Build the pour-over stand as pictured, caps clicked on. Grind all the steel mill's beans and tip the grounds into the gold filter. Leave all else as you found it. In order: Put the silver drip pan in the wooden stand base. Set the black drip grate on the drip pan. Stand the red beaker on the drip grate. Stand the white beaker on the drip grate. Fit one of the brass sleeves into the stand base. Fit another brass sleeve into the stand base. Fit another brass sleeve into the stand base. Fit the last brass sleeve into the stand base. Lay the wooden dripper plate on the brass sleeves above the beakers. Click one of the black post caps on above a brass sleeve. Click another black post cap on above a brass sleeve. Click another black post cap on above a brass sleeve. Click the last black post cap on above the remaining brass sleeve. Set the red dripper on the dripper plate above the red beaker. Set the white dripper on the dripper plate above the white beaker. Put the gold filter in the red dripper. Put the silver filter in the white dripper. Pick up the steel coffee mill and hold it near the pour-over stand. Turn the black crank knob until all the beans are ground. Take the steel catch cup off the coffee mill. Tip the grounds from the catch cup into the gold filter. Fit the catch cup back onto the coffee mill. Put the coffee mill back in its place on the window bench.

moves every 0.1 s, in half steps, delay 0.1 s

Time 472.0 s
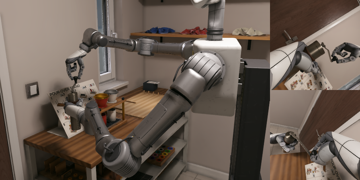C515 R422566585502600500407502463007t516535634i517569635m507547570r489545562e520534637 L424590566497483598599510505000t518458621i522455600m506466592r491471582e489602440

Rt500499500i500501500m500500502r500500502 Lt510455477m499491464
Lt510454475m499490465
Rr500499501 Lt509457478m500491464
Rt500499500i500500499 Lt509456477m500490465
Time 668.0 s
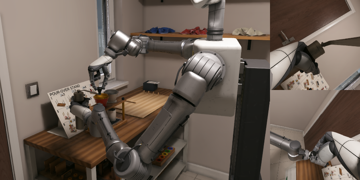C515 R453566527499600504407501464009t516532634i518566635m507549568r489547560e504528615 L431589567498478598598517505000t518459621i522454599m506467591r491472580e498610443

R343498460t501519494 Lt510454476
R335498505t501520494 Lt510453475
R340496553t501520494 Lt509456478
R357494595t501519494 Lt509455478
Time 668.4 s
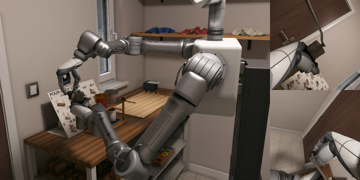C515 R420567520501600504407502463009t515532634i518566635m507549568r489547560e498527597 L431589567498478597599516505000t518459621i522454599m506467591r491472580e498610443

R389494635t501519494e502500502 Lt510454476
R423494659t501520494e509500530 Lt510453475
R469494675t501520494i501484494e524506571 Lt509456478
R513496681t501519494e542510609 Lt509455477
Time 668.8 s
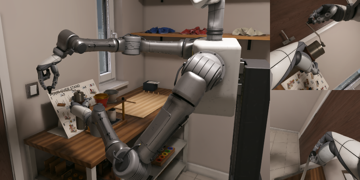C515 R399566542500600503407501463009t516532634i518566636m507549568r489547560e498526598 L431589567498478598599515505000t518459621i522454600m506467591r491472580e497610443

R559498671t502519494e565514639 Lt510454476
R599496652t501519494e583512649 Lt510453475e499500506
R637498620t501518494e605512651 Lt509456479
R662500581t501518494e616510634 Lt509455478e501504508
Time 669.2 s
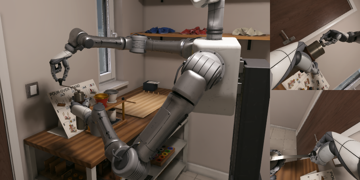C515 R411565579497600503407499463009t516533634i516567635m508549568r489547560e516528633 L431590567498480598599516505000t518459621i522454600m506467591r491472580e496609442

R675500531t501518494i503482494e609504607 Lt510454476
R677504487t501517495e596502580 Lt510452474i500498457
R665504438t501517495e563502548 Lt509456478
R644504398t501517495e518502513 Lt509455477
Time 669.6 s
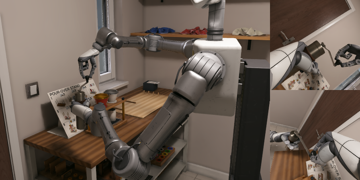C515 R445565583496600503407497464008t516534634i516568635m508549568r489547560e536529651 L432589567498480598598518506000t518459621i522454600m506467591r491472580e497609442

R610506363t501518494e465504478 Lt510454476
R573506338t501518494e418502437 Lt510453475
R527506326t501518494 Lt509457479
R484504325t501519494 Lt509455478
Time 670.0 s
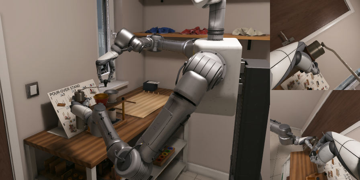C515 R465566555497600503407499464009t516532634i517567635m508549568r489547560e522529640 L431589567498479598598518506000t518459621i522454599m506467591r491472580e498610443

R439502341t501519494i503485495 Lt510454476
R402500363t501520494 Lt510453475i499498457
R367500399t501519494 Lt509456478
R346498438t501520494e452496394 Lt509455477
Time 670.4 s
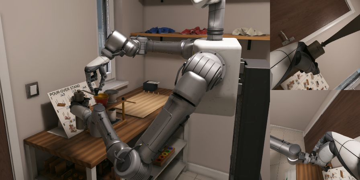C515 R449566523500600504407501463009t515532634i518566635m508549568r489547560e503529611 L431589567498478598598517505000t518459621i522454599m506467591r491472580e498610443

R335498489t501520494e468496417 Lt510454476
R338496534t501520494e479496437 Lt510453475e488490498
R352494581t501520494e490500464 Lt509457478
R373494620t501519494e497504485 Lt509455478
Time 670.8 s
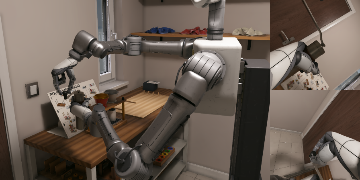C515 R415566522501600504407502463009t515532634i518566635m508549568r489547560e497527596 L431589567498478597599516505000t518459621i522454599m506467591r491472580e498610443

R410494651t501520494e503504517 Lt510454477
R450496668t501520494e515506551 Lt510453475
R497494678t502520494e534508595 Lt509456478
R540496678t502519494e551512625 Lt509455477
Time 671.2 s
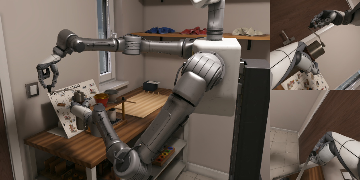C515 R398565552499600503407500463009t516533634i518567635m508549568r489547560e501527606 L431589567497478597599515506000t518459621i522454600m506467591r491472580e497610443

R586498659t502519494i502484494e575514647 Lt510454476
R622498635t502518494e597514651 Lt510453475e495496503
R654498596t502519494e613512644 Lt509456478
R671502555t502518494e617510622 Lt509455478e497502506
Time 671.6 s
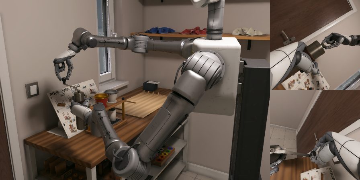C515 R416565582497600503407499464009t516533634i518567635m508549568r489547560e520529637 L431590567497480598599516506000t518459621i522454600m506467591r491472580e496609442

R676500503t502518494i502483494e605502594 Lt510454476
R672506459t502518494e580500563 Lt510453475
R651504413t502518494 Lt509456478
R627506378t502518494 Lt509455477
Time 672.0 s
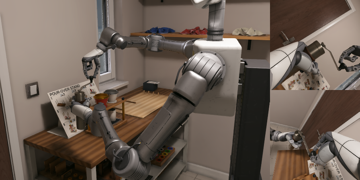C515 R450565580496600503407498464009t516533634i517567635m508549568r489547560e537529651 L432589567497480598598517506000t518459621i522454600m506467591r491472580e497609442

R586508349t502518495 Lt510454476
R546506333t502519494i502484495 Lt510453475
R498504327t502519494 Lt509457479r500483472
R457502332t502520494e383498368 Lt509455478
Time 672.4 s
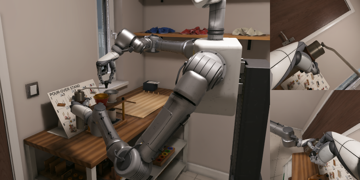C515 R465566549498600503407499464009t516533634i517567635m508549568r489547560e518530635 L431589567498479598598518506000t518459621i522454599m506467591r491472580e498610443

R414502353t502519494e402492365 Lt510454476
R382500384t502519494 Lt510453475
R354498428t502519494 Lt509456478
R339498468t502519494 Lt509455477
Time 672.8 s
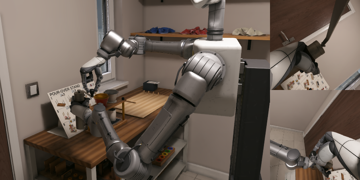C515 R448566523499600504407501463009t516533634i517567635m508549568r489547560e504528614 L431589567498478598598517506000t518459621i522454599m506467591r491472580e498610443

R336498518t502519494 Lt510454476
R343496562t502519494 Lt510453475
R365496606t502519494e494496479 Lt509457479
R392494637t502519494 Lt509455478e486488498
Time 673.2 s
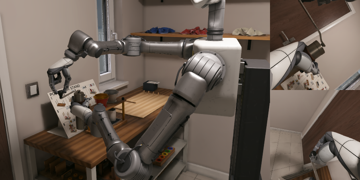C515 R410566525500600504407502463009t516533634i517567635m508549568r489547560e497527595 L431589567497478597598516507000t518459621i522454599m506467591r491472580e498611443

R435494663t502519494 Lt510454476
R477496677t502519494 Lt510453475
R523494681t502519494e546510618 Lt509456478
R566496668t502519494e568510642 Lt509455477
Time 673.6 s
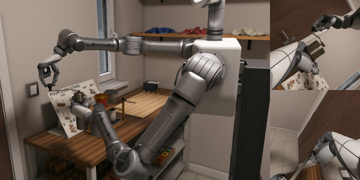C515 R398565553499600503407500463009t516533634i517567635m508549568r489547560e500527603 L431589567497478597599515506000t518459621i522454600m506467591r491472580e498610443

R609498641t502519494e589512652 Lt510454476e493494503
R637498610t502519494e604512644 Lt510453475
R633502564t502518494i502483494e591510607 Lt509456478
R609502527t502518494e569508571 Lt509455478
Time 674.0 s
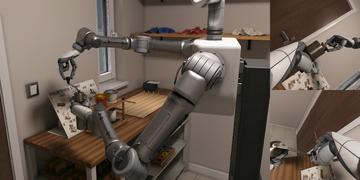C515 R420564583497600503407498464008t516533634i517567635m508549568r489547560e522529639 L431589567497480598599516506000t518459621i522454600m506467591r491472580e496609442

R564504505t502519494e536506535 Lt510454476
R527504499t502519494e514502513 Lt510453475
R506504499t502518494 Lt509456478
Rt502518494 Lt509455477
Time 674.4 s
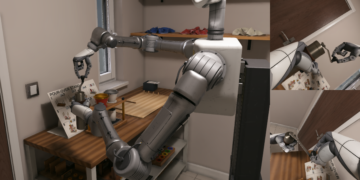C515 R431564585497600503407498464009t516533634i517567635m508549568r489547560e527529644 L431589567497480598598517506000t518459621i522454600m506467591r491472580e497609442

Rt502519494 Lt510454476
Rt502519494 Lt510453475i500499457
Rt502519494 Lt509457479
Rt502519494 Lt509455478
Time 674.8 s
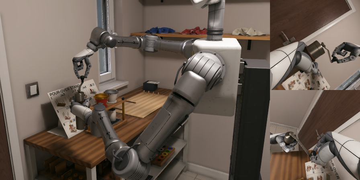C515 R430564585498600503407499464009t516533634i517567635m508549568r489547560e527529644 L431589567497480598598517506000t518459621i522454600m506467591r491472580e496609442

Rt502519494 Lt510454476
R510504500t502519494 Lt510453475
R541502499t502519494 Lt509456478m500489465
R582502496t502518494 Lt509455477
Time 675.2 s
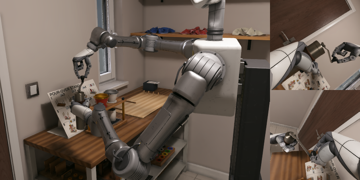C515 R431565585498600503407499464009t516533634i517567635m508549568r489547560e528529645 L431590567497480598598517506000t518459621i522454600m506467591r491472580e496609442

R623502471t502519494 Lt510454476r501483472
R645502438t502519494 Lt510453475i499498457
R633504393t502519494 Lt509457479
R602504360t502519494e455500468 Lt509455478
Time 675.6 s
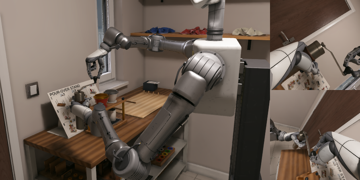C515 R455565576497600503407498464009t516533634i517567635m508549568r489547560e536530651 L432589567498480598598518506000t518459621i522454600m506467591r491472580e497610442

R556506335t502519494 Lt510454476
R513506326t502519494 Lt510453475
R467504332t502519494i503484495 Lt509456478
R428500347t502519494 Lt509455477
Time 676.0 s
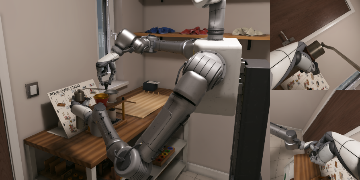C515 R463566543498600503407499464009t516533634i517567635m508549568r489547560e514530630 L431589567498479598598517506000t518459621i522454599m506467591r491472580e497610443

R390500377t502519494 Lt510454476
R363500411t502519494e439498384 Lt510453475
R345498458t502519494e459494408 Lt509457479
R335496501t502519494e471496422 Lt509455478
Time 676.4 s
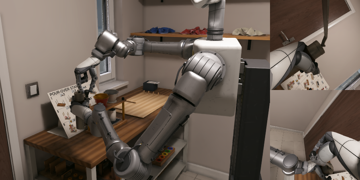C515 R442566520500600504407501463009t516533634i517567635m508549568r489547560e502529609 L431589567497478598598517506000t518459621i522454599m506467591r491472580e498610443

R341496551t502519494e483498446 Lt510454476e488490500
R354496592t502519494e490496466 Lt510453475
R386496630t502519494 Lt509456478e484490497
R417494658t502519494 Lt509455477
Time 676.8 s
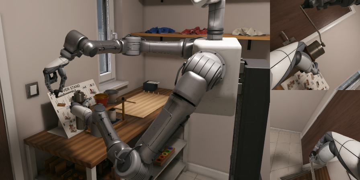C515 R406566529500600503407501463009t516533634i517567635m508549568r489547560e497526596 L431589567497478597599516507000t518459621i522454599m506467591r491472580e499610443

R465496675t502519494 Lt510454476
R506494682t502519494 Lt510453475
R557498673t502519494e561512637 Lt509457478
R596498657t502519494e585510653 Lt509455478
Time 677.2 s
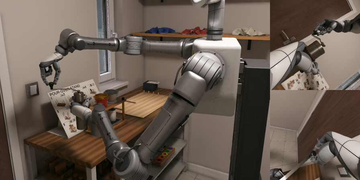C515 R400565563499600503407500463009t516533634i517567635m508549568r489547560e505528616 L431589567497478598599515506000t518459621i522454600m506467591r491472580e497609442

R633498623t502519494e605510653 Lt510454477
R657498587t502518494 Lt510453475e499498506
R674502539t502519494 Lt509456478
R676504493t502519494 Lt510455477
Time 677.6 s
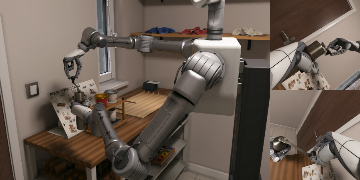C515 R427564585497600503407498464008t516533634i517567636m508549568r489547560e528529645 L431589568497480598599516506000t518459621i522454600m506467591r491472580e496609442

R664504444t502518494 Lt510454476
R647504404t502518494 Lt510453475
R613504368t502518494e471502481 Lt509456478
R576506345t502519494e425500442 Lt509455478
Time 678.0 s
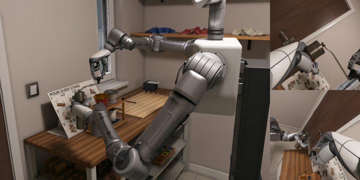C515 R459565572497600503407498464008t516533634i517567636m508549568r489547560e534530650 L432589567498480598598517506000t518459621i522454600m506467591r491472580e497609442

R530506331t502519494e391502404 Lt510454477
R488504327t502519494e380502377 Lt510453475
R441502341t502519494 Lt509456478
R405500361t502519494 Lt510455477
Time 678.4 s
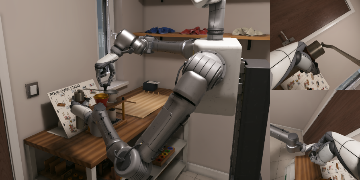C515 R463566542498600503407499464009t516533634i517567635m508549568r489547560e516530633 L431589567498479598598517506000t518459622i522454600m506467591r491472580e497610443

R372500398t503519494 Lt510454476r500483472
R349500437 Lt510453475
R338498486e468498419 Lt509456478
R334498530e479494435 Lt509455478
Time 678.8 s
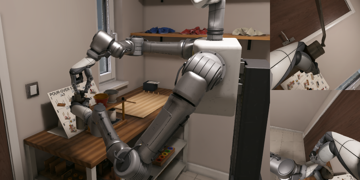C515 R437566518500600504407501464008t516533634i517567635m508549568r489547560e500529606 L431589567497478598598517506000t518459621i522454599m506467591r491472580e498610443

R350496577e490496464 Lt510454476
R372496614 Lt510453475
R407494648 Lt509456478
R443496671 Lt509455477i500499457
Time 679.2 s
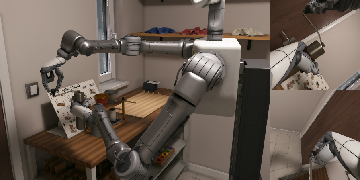C515 R405566530500600503407501463009t516533634i517567635m508549568r489547560e497527595 L431589567497477597599516507000t518459621i522454599m506467591r491472580e498611443

R490496681 Lt510454476
R535496679e551508625 Lt510453475
R581498663e577510650 Lt509457479
R618498639e597512653 Lt509455478
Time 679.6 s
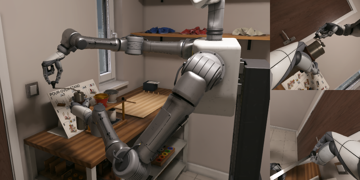C515 R402565568498600503407499463008t516533634i517567635m508549568r489547560e508528621 L431589567497479598599515506000t518459621i522454600m506467591r491472580e497609442

R649500599e611514643 Lt510454476
R668498560e616508624 Lt510453475
R677502509e605506596 Lt509456478i499498457
R673504466e585502568 Lt509455477
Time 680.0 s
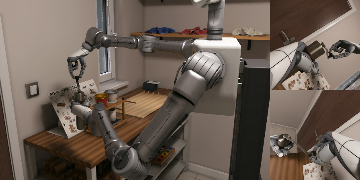C515 R432564586497600503407498464008t516533634i517567636m508549568r489547560e531530647 L431589567497480598598516506000t518459621i522454600m506467591r491472580e496609442

R654506420 Lt510454476
R628506383 Lt510453475
R589504351 Lt509456479
R552504334 Lt509455478
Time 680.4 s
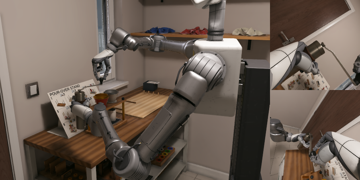C515 R462565567497600503407498464008t516533634i517567636m508549568r489547560e531530648 L432589567498479598598518506000t518459621i522454600m506467591r491472580e497610442

R504504328 Lt510454476
R461504333e383498368 Lt510452474
R416502353 Lt509456478
R385500380 Lt509455477
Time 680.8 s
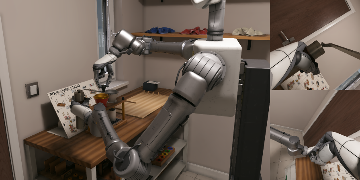C515 R461566537498600503407500464008t516533634i517567636m508549568r489547560e513530628 L431589567498479598598517506000t518459621i522454599m506467591r491472580e497610443

R357500422 Lt510454476r501483472
R340498464 Lt510453475
R335498514e475496433 Lt509457479
R342496557 Lt509455478
